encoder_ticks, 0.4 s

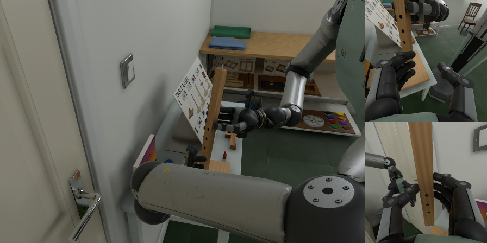R joints 14 39 -81 121 46 1 114, 444 27 296, 78 60 19, 62 -78 -12, 24, tips 0 -21 144, 23 21 146, 0 21 146, -23 21 146. L joints 72 53 -97 86 -55 58 104, 437 154 225, -39 -85 -37, -91 41 1, 46, tips 0 33 145, 23 -31 147, 0 -31 147, -23 -31 147. Torso joints 857. Base. Camera 409 691 727, 16 -83 -54, -98 -19 0
2206,2492,1123,3430,2577,2062,3348,24,0,-21,144,23,21,146,0,21,146,-23,21,146,2865,2655,947,3031,1422,2711,3235,46,0,33,145,23,-31,147,0,-31,147,-23,-31,147,857,0,0,2048

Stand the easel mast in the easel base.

2158,2342,1180,3446,2748,1823,3116,10,0,-2,136,23,11,143,0,11,143,-23,11,143,2865,2655,946,3031,1422,2711,3235,46,0,33,145,23,-31,147,0,-31,147,-23,-32,147,857,0,0,2048
